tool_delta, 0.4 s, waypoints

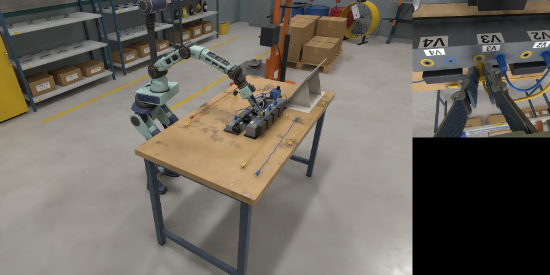R 304 828 1610, 53 82 -20, 33 1 94, 13. Base. Camera 944, -1 53 85, 100 2 0

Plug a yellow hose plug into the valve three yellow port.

R507500509500501499487
